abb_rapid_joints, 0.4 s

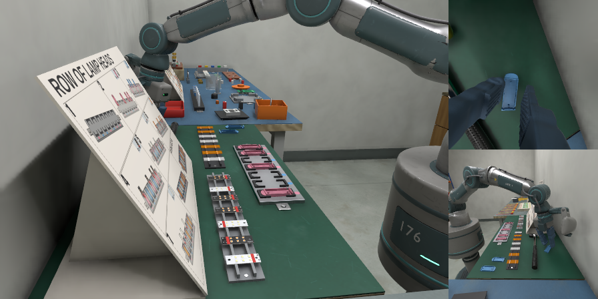R joints 42 61 49 5 56 104, 639 -528 34, 23 -12 -97, 51 -83 22, 27. Torso joints 76. Base. Camera 783 357 310, -39 -85 -35, -91 40 2
MoveAbsJ [42.1,60.7,49.0,4.5,55.6,103.7], vmax, fine, tool0;
g_MoveTo 27.3;
Set_torso [76.3];
Set_base [0.0,0.0,0.0];

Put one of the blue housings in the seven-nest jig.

MoveAbsJ [42.4,60.8,49.1,5.5,55.7,100.0], vmax, fine, tool0;
Set_base [0.0,-0.2,0.0];
